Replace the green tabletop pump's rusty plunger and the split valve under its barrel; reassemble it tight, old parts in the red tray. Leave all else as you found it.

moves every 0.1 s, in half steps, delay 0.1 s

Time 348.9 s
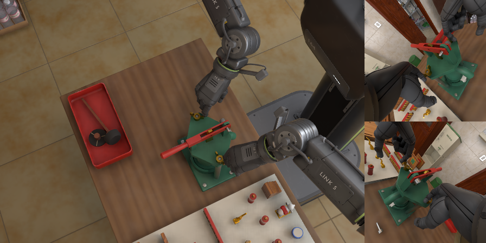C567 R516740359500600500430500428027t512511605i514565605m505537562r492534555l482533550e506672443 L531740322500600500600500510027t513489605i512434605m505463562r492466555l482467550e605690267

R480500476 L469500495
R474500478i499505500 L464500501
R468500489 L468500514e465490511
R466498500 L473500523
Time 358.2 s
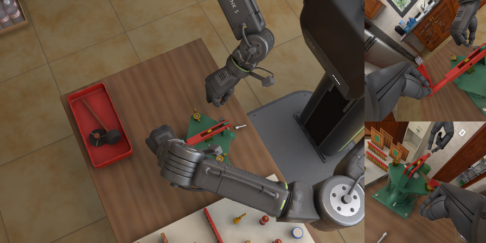C567 R521743363504600492409500459000t512533605i514544605m505537562r491534555l482533550e513658433 L489725325500600500547500412000t513469605i514453605m505463562r492466555l482467550e569693286

Rt501508497i501492497m500500499r500500499l501500499
R502494501t501509496i501491496m500500498r500500498
R502480504t501502498i500498499m500500499r500500499
R502466504500498500500t501491500i499510500
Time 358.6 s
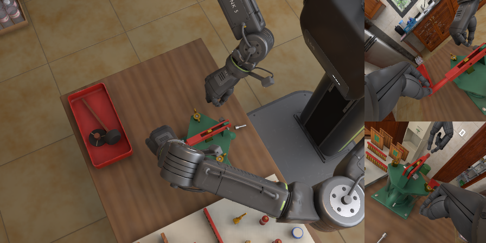C567 R521742363504600492409500459000t512535604i514543605m505537561r491534554l482533550e513658433 L489725325500600500547500411000t513469605i514453605m505463562r492466555l482467550e569693286

R502460504500492500500t501486501i499515501m500500501r500500501l500500501
R503462502500486500500i499514501
R508466503500480500500i499508500r500500501
R514474501498474499500t500497500
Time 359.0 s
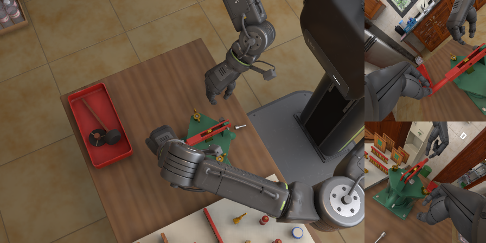C567 R521736363504600492411500455012t513522605i513557606m505537562r492534555l482533550e515655438 L489725325500600500547500411000t513469605i514453605m505463562r492466555l482467550e569693286

R524492498498470499500
R530512497498464499500e493510510
R532532496500460500500e484522501
R531546495500454500500e477532501
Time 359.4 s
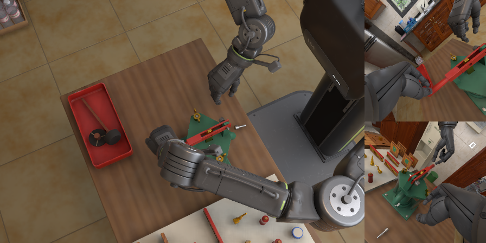C567 R524736363506600493420500440014t513520605i513558605m505537562r492534555l482533550e515655442 L489725325500600500547500412000t513469605i514453605m505463562r492466555l482467550e569693287

R528554496498452499500e473542503
R524558498500450497500
R522558501500452497500
R519558501498452499500
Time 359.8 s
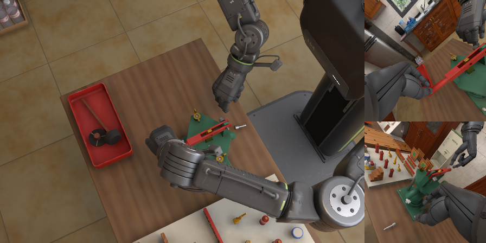C567 R528744362508600495439501420015t513520605i513558605m505537562r492534555l482533550e511661442 L489725325500600500547500412000t513469605i514453605m505463562r492466555l482467550e569693287

R517560500498452499500
R516560499498450499500
R514560501498450499500
R513560502498452499500e486530485
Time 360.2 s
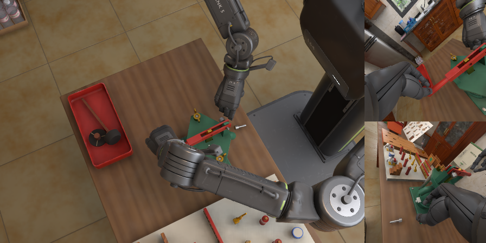C567 R531755362510599497464501407015t513520605i513558605m505537562r492534555l482533550e507669442 L489725325500600500547500411000t513469605i514453605m505463562r492466555l482467550e569693287

R513560502498452499500e488526479
R512562501500452500500
R512560501500452500500
R510558500500452500500
